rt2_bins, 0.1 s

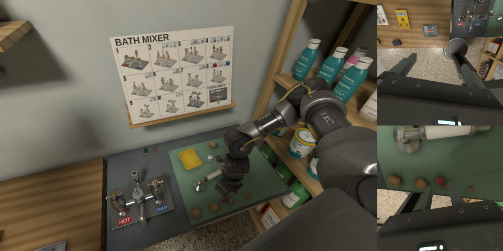R 350 -329 61, 0 0 -100, 20 -98 0, 38. L 400 271 531, 0 0 -100, -39 -92 0, 110. Base. Head -27 43. Camera 124 -38 761, 65 -33 -69, -46 -89 0

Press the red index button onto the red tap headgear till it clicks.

0 128 128 120 128 128 128 167 128 128 128 128 128 128 0 128 128 128 128 128
